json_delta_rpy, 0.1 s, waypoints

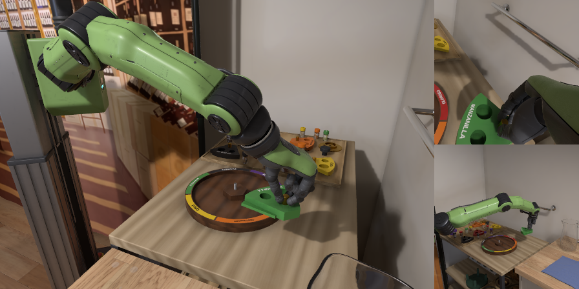R 530 -615 154, 2 14 -99, 99 -12 1, 3, tips 15 38 124, 24 57 126, 6 55 125, -10 43 56. Base. Camera 318 -1016 444, 19 90 -38, 98 -21 -2

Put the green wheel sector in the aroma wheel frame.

{"arm": {"position": {"x": -0.7, "y": 14.3, "z": -2.2}, "rotation": {"roll": 0.4, "pitch": 0.1, "yaw": 0.5}, "grip": 0.00, "thumb": {"thumb_x": 2.6, "thumb_y": 13.1, "thumb_z": -4.7}, "index": {"index_x": -2.2, "index_y": -9.0, "index_z": -3.4}, "middle": {"middle_x": 0.6, "middle_y": -4.0, "middle_z": -1.4}, "ring": {"ring_x": -0.7, "ring_y": -0.3, "ring_z": -0.5}}}
